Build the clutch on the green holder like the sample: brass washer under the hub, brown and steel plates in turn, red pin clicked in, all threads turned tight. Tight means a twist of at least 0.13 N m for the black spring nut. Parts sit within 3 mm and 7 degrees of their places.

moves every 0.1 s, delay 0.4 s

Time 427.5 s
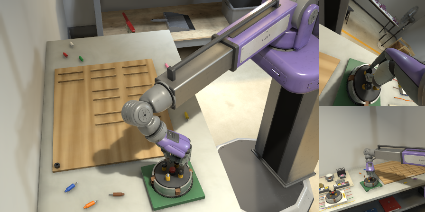C542 R514724439500600500600500493004t515531622i516563622m506536586r491532579l482532570e504672454

R500499501500539500500t502514496i502488497m500498496l501499496
R501499501500548500500t502514495i502485496m500498496r500499496
R500499502499555500500t503516494i502485495m500498496r500499496l501499496
R501499502499559501500t504518493i503484495m500498496r500499496l501500496
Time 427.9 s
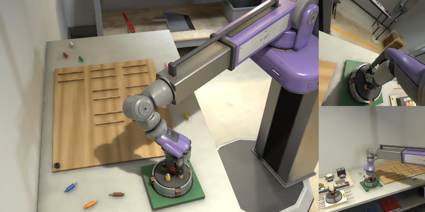C542 R514724439500600500596500471002t515531622i516561622m506536586r491532578l482532570e504672459

R501499502499559501500m501499496r500499496l501500496
R501498502500559501500t505517494m501499496r500499496l501500496
R501499502499559501500m500499496r500499496l501500496
R501499502499560501500t506516494m500499496r500499496l501500496
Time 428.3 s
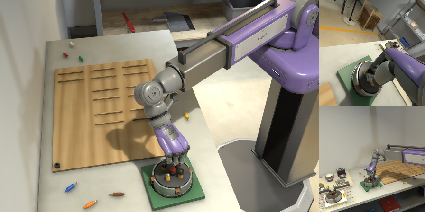C542 R514724438500600501557500418000t513533621i516559622m506533581r492530574l483531565e512671473

R501499501499559501500m500499496r500499496l500500497
R501499501500557501500m500500497r500500496
R502498501500557501500
R502499501501557501500t506515494m500501498r500500497
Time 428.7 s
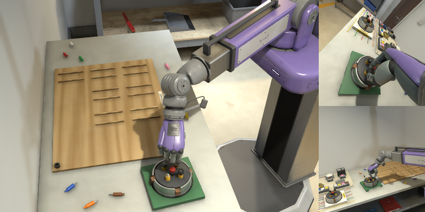C542 R513724439501600501481501402000t513534621i518560622m507532576r492529569l484531559e530671483

R501499500501558501500
R500498500501559502500
R500498500501559502500t506515494m500500498r500500498
R500499501501560501500
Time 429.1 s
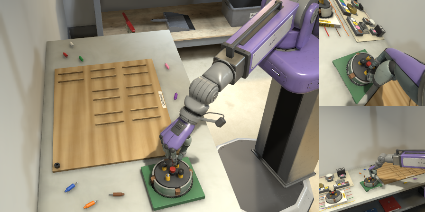C542 R514724439502600500418501443000t513534621i518560622m507532572r492529566l483531557e548671479

R501499501501560500500
R501499500501560500500
R500499500502559500500
R500499500501559499500
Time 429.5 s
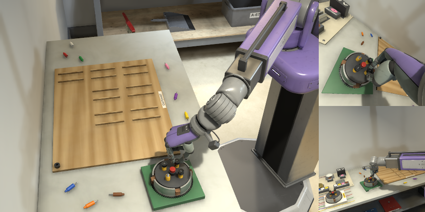C542 R514724439500600499402501518000t514534621i518560622m507532570r492528565l483531556e554671462

R500498500501557499500
R500498500501540499500t506515494i501482494
hold
R501498501501504499500i502483495
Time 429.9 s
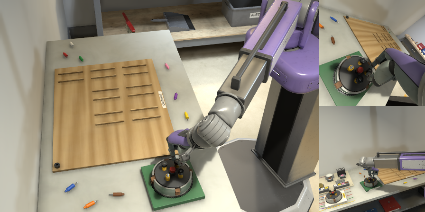C542 R514724439499600499444500583000t515534621i518560622m507532570r492528565l483531556e547672442

hold
hold
hold
Rt503509497i501491498r500500499
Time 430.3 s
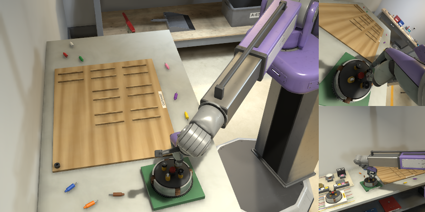C542 R513724439499600500486500599000t515534621i516560622m507532570r492528565l483531556e535672433

Rt500501500i500499500r500500499
Rt500499500i500501500r499500500
Rr499500500
Rt501499500i499500500r500500499
Rt500499500r500500499
Rt500496500i499503501
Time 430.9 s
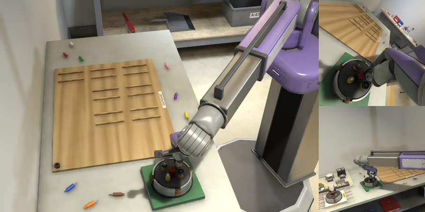C542 R514724439500600500486500599000t515533622i517560622m507532570r492528565l483531556e535672433

Rt500492500i500509501m500501507r500501505l500500506
Ri499511500m500501506r500501506l500500505
Rt500496500i500506500m500502511l499501509
Ri500501500m500501506r500501503l500500504
Rt499498501m500501503r500501503l500500506
Rm499501503r499501503l500500505
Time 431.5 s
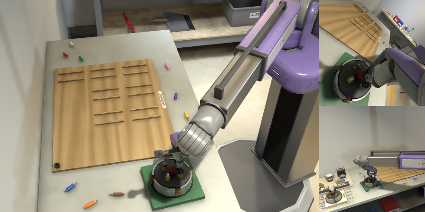C542 R514724439500600500486500599006t515528622i516566623m507532571r492529566l483531558e535672433

Rr499501503
Rt499497501m500501503r499501503
Rm500501503r500501502l500501502
R500496501m500501503
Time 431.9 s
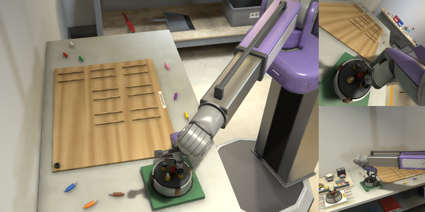C542 R514724439500600500486500599012t515526622i515571623m507534580r492530574l482531566e535672433

R499487501m500501503l500501502
R490480502500497500500t499497500
R475478504500491500500t500500499
R458482507500484500500
R444488509500478500500
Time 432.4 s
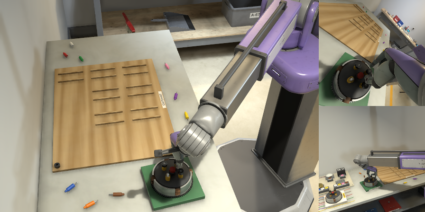C542 R514723439500600500486500599014t515525622i515571623m506535585r491532578l482532570e534671433

R435494510500472500500t500501500
R432497510499467501500
R432499510499464501500
R432499510499461501500
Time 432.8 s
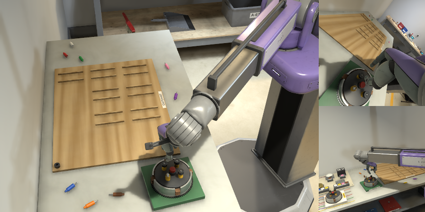C542 R502716440501600500472500596015t515524622i515571623m507536586r491532578l481532570e529665435

R432499510500460502500
R431499510499458502500
R432499510499459502500
R432499511499460501500
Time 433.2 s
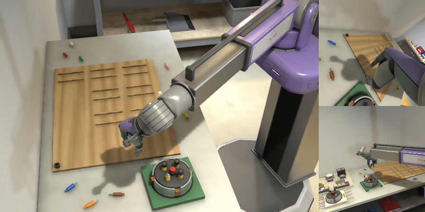C542 R476715443502600500434501575014t515525622i515571623m507536586r491532578l481532570e515663443

R432501510499462501500
R433506510499465501500
R438516510499469502500
R450528509499474502500
